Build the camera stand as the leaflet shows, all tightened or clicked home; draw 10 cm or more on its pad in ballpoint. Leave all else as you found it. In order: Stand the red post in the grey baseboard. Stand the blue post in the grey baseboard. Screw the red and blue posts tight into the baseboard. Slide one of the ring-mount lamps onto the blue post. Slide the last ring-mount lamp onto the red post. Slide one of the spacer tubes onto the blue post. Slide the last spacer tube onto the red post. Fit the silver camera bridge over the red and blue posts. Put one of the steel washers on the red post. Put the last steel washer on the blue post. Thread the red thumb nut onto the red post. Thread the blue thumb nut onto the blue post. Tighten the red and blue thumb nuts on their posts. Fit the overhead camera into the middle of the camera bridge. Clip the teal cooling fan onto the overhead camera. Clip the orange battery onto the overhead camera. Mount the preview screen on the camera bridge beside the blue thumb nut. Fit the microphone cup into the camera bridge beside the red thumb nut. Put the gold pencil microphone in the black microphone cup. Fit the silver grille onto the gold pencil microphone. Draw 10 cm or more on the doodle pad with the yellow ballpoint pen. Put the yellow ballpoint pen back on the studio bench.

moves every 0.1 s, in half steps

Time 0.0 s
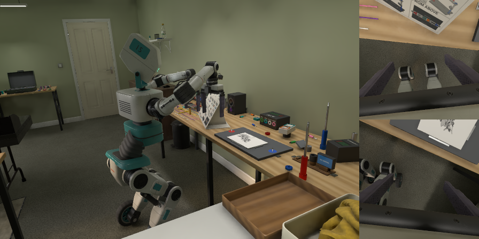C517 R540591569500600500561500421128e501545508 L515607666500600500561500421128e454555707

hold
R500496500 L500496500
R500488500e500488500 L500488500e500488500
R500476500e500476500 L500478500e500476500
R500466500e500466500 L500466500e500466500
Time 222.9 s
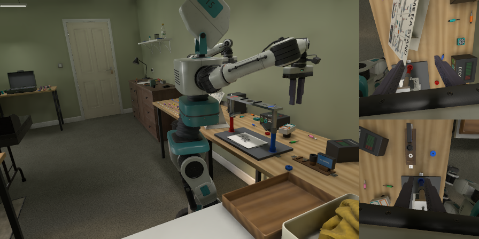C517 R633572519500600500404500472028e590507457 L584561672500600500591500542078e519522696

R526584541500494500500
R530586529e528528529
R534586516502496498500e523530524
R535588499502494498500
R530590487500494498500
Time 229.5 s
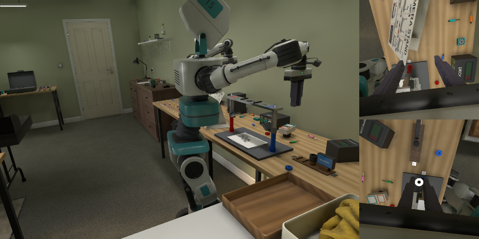C517 R634572524500600500408500461020e593507462 L584561672500600500591500542078e519522696

R438484557
R435494563
R438500557
R455508539
R476514523
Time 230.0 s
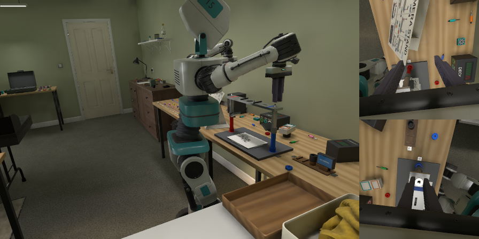C517 R618571539500600499408500461020e594502468 L584561672500600500591500542078e519522696

R491510509
R498504502
hold
hold
R502502500
R506506503
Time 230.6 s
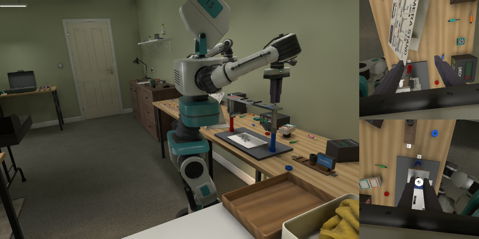C517 R617572540500600500408500461020e595503468 L584561672500600500591500542078e519522696

R506508503
R504510503
R502510502500500498500
R500510500
R498510498
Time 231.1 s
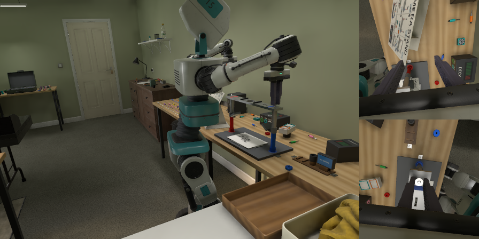C517 R618575541501600500408500461020e595504469 L584561672500600500591500542078e519522696

R500512500
R500512500
R500510500
R500510500
R500510500
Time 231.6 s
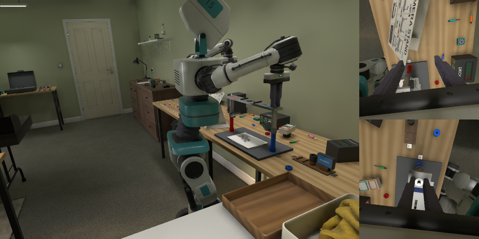C517 R618578540501600500408500461020e596505469 L584561672500600500591500542078e519522696

R500508500
hold
hold
R500504500500500500521
hold
hold
